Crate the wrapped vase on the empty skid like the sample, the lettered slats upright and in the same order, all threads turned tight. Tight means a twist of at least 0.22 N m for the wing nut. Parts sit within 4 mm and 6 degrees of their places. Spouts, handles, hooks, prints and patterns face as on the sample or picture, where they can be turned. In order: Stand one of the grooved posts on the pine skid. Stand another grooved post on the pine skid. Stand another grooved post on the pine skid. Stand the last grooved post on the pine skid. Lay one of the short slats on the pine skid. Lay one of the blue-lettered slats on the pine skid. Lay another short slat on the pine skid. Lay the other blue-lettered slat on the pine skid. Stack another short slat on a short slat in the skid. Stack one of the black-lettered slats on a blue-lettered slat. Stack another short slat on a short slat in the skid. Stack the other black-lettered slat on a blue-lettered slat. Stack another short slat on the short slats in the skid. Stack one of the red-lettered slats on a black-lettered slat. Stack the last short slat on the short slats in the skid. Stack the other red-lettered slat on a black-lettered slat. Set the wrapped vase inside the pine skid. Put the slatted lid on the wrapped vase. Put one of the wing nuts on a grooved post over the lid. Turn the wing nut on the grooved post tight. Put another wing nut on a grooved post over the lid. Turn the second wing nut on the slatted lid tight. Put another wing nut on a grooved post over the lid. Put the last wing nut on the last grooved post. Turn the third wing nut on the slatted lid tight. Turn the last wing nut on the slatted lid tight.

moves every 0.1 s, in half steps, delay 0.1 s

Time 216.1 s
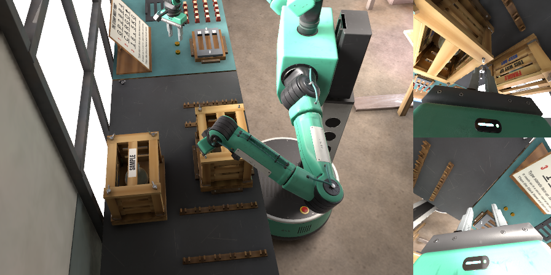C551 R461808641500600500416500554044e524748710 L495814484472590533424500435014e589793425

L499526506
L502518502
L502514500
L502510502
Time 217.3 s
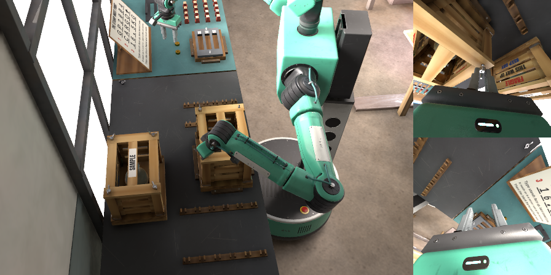C551 R452811641502600504407500538044e518750703 L494821484473591532425501434014e589793425

R423524496514434501488 L504498503
R427520497516432501500e462518437
R429520498516432503500e467514440
R429520498513432505500
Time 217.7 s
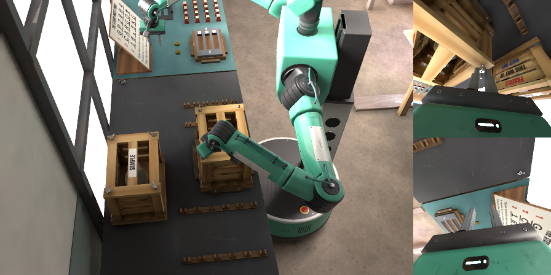C551 R435817639499599515401500489032e508755690 L494821485473591532425501434014e589793425

R429520498513432507500
R429520498512432511500
R427520495512432513500
R424520492512434513500
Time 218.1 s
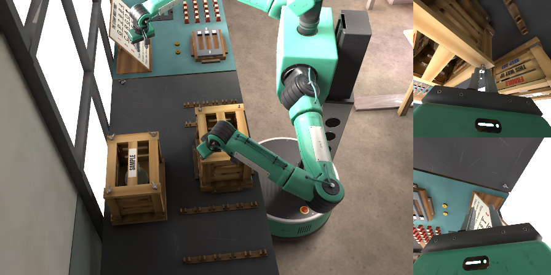C551 R417822638483596521423500436032e503761679 L494821485473591532425501434014e589792425

R420522492510434512500
R416526491507434514500
R417532489505436515500
R434540493503450513500
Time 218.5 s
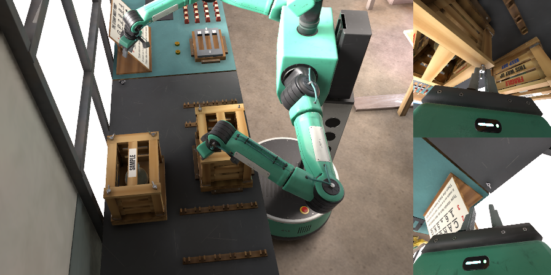C551 R401827636468593516457500410032e500767674 L494821485473591532425501434014e589792425

R456548495502468509500
R480568498501484506500
R496586499
R502590502
